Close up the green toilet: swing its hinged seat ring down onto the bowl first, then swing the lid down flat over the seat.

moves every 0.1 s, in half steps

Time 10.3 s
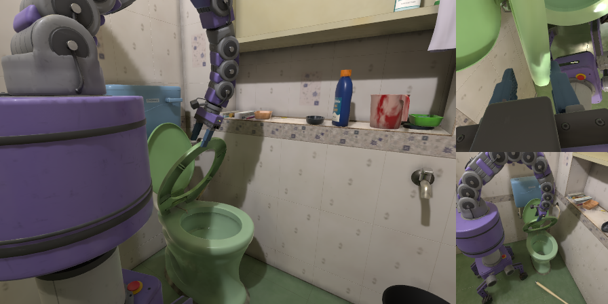C515 R471548458459591504576537446048e488434437

R564568451506500505515
R560576453507502504500
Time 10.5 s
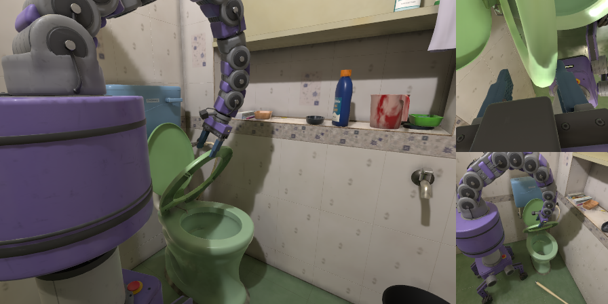C515 R478556454456590507575540447060e496442432

R554580457508502499516
R550586458511504496500
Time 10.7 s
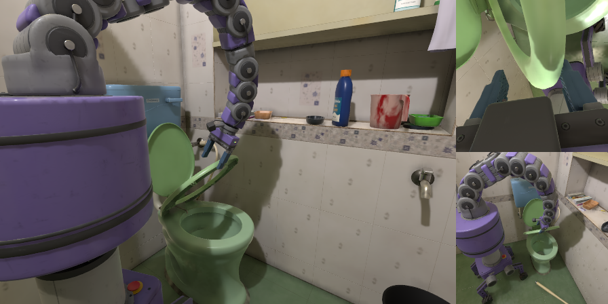C515 R484565449456589510574542448073e502450427

R550588461512506492514
R543592463513508490500
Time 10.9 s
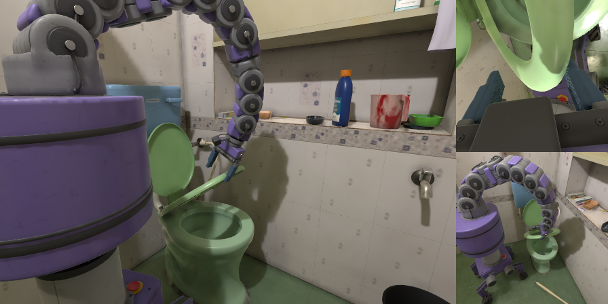C515 R489575446459590516574543448084e506459421

R540594468513508487508
R534598471512508489500
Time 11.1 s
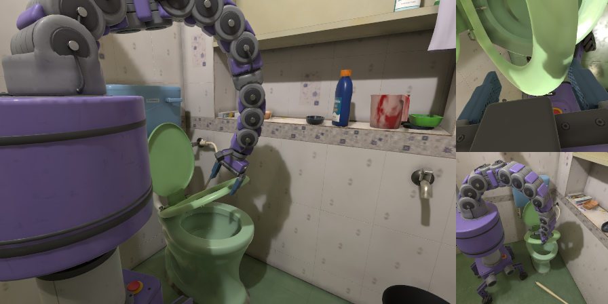C515 R493585443462590522574543448091e507469417

R530598473512508489503
R525600476509506489500
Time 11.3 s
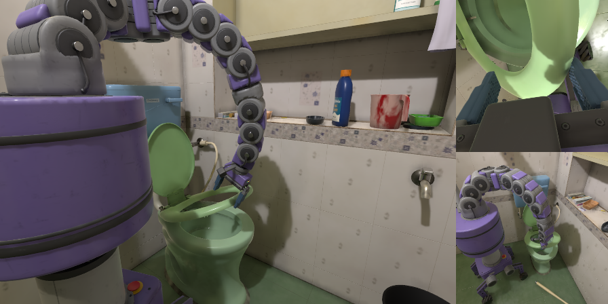C515 R496596440465590527573544448094e506480415

R524600481509506489500
R520602488508504491500
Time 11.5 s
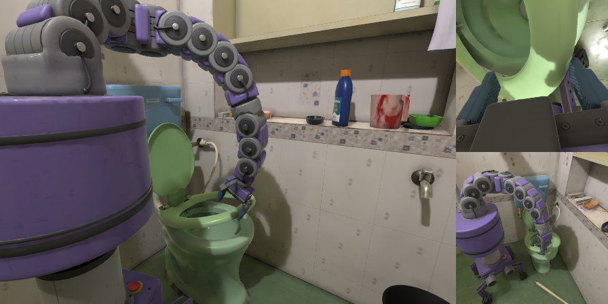C515 R499608438468590530573543448094e504491416

R515602492505502494500
R511594493e521594494
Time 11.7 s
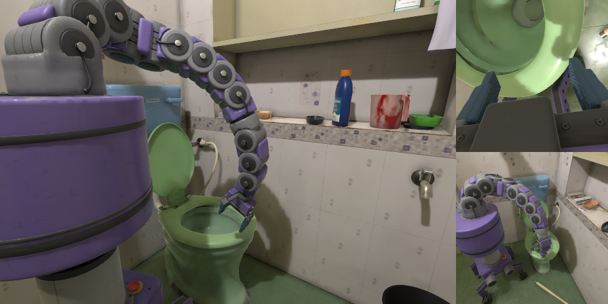C515 R500619437469590531574543448094e502503418

R504580495503502497500e529574480
R506558499e524554481
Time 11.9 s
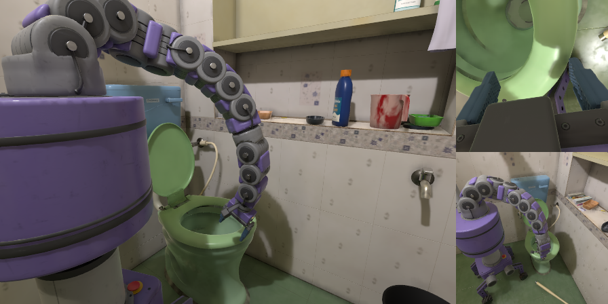C515 R501627437470590531574543448094e506511416

R503538500e511536486
R505518497e512520486
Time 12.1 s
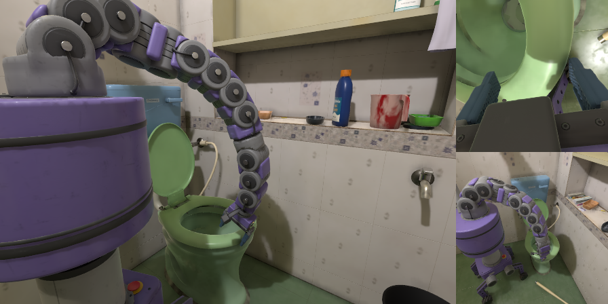C515 R502631436470590531574543448094e507516414

R507508495e512514486
R509504495e510508488
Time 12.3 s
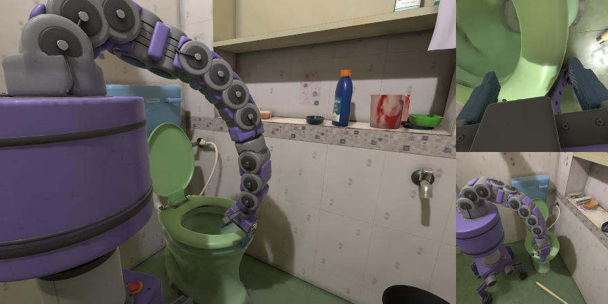C515 R503632436470590532574543448094e508517413

R511498493e509502489
R515492489e518498481
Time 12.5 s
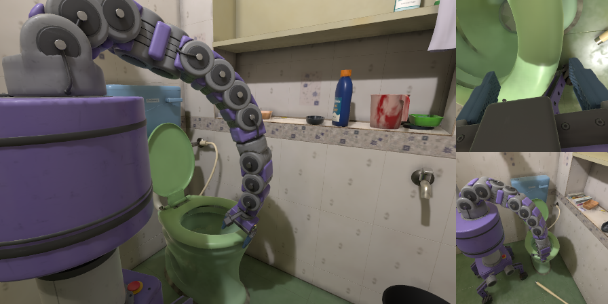C515 R504631435471590532574542448094e509517412

R517484486e526490475
R515454489
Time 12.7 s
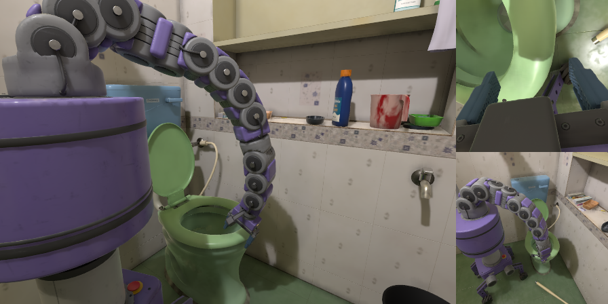C515 R506629433471590532574542447094e512516409

R507424495
R491404511499498502500
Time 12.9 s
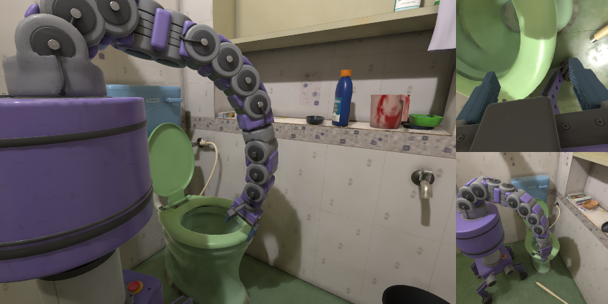C515 R507620433472591532574542447094e515507408

R472400521496498505500
R462400531495498503500
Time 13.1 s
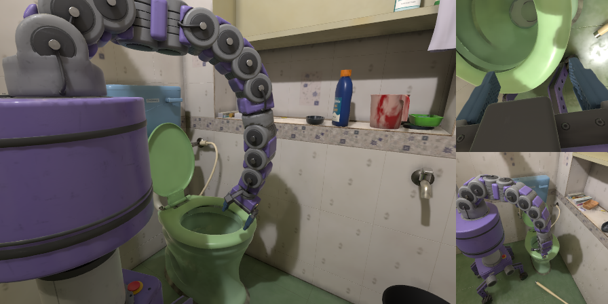C515 R504610435471591530574541447094e515497410

R455402535495496503500
R447406542493496505500
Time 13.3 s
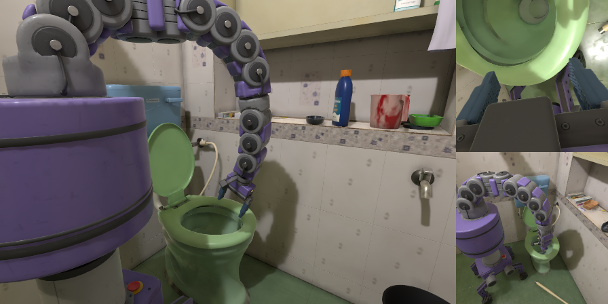C515 R499599439470591528574541447094e514486413

R443412544493496505500
R443414546493496505500
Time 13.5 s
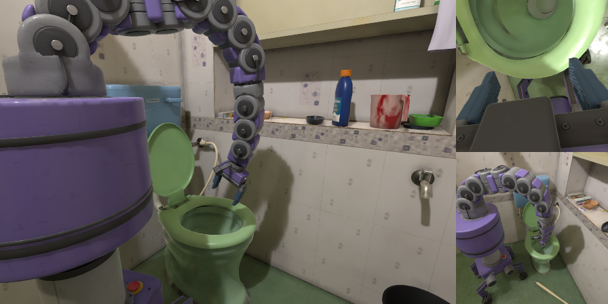C515 R493591443469592525575540447094e511476418

R438416547493496505495
R436416549493496505500
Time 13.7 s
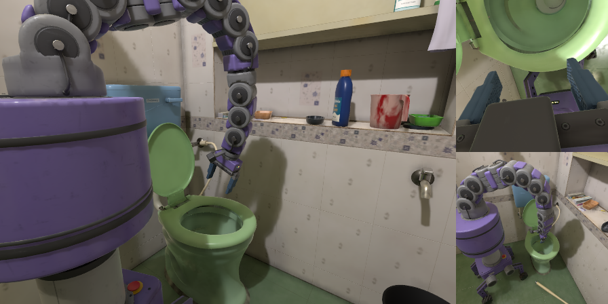C515 R487582448468592522575539447089e507468423

R432418550495496503494
R434422552495496503500
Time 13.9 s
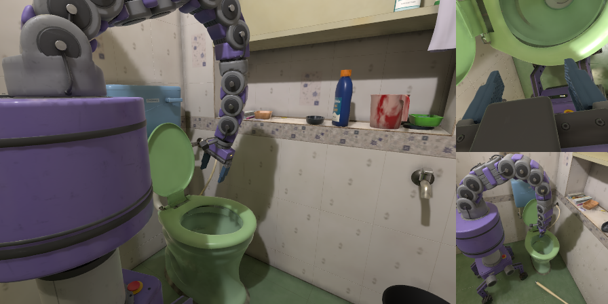C515 R481574453468593520576538447083e500459429

R431422555496498505493
R427424554496498505500
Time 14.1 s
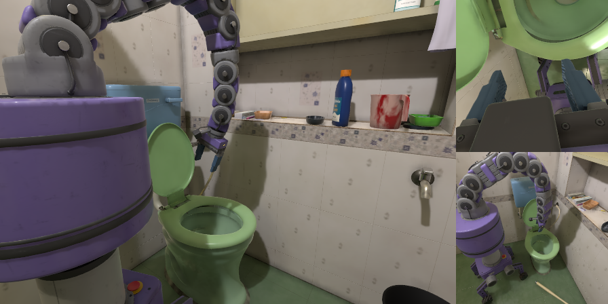C515 R474566459467593518575538446076e493451435

R428424555497498503493
R427428556497498503500
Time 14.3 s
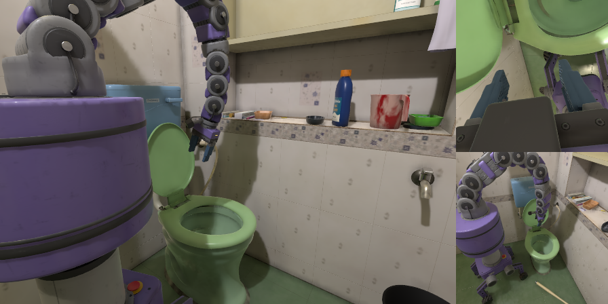C515 R467558464467593517576537446069e485444441

R429428558497498503492e409442550
R426430558e408444546
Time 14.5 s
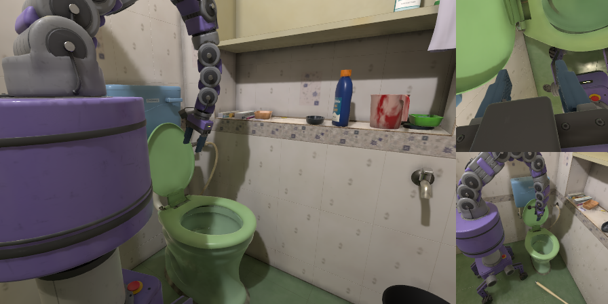C515 R460551470467593516576536446061e476437446

R423432558500498503493e411446535
R422434560e412452531
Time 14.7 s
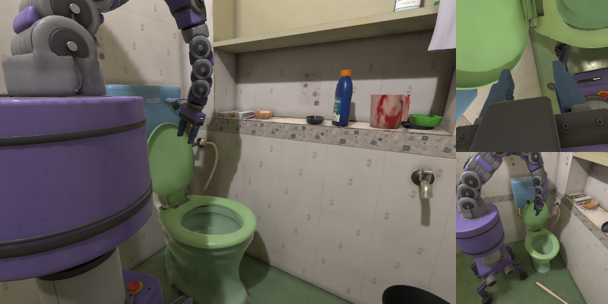C515 R452544476467593516576537446054e466431450

R422436560500500503494e412456528
R420438559e413460524
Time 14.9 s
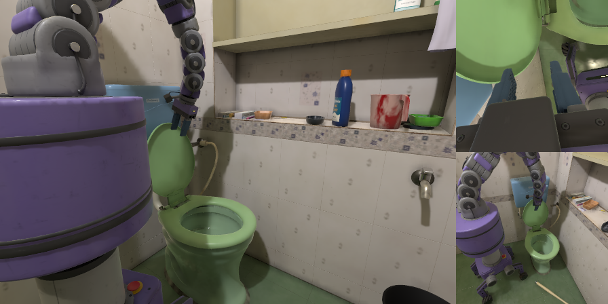C515 R444538482466593515576537446048e456426452

R422440560e417466522
R422446560e421474520
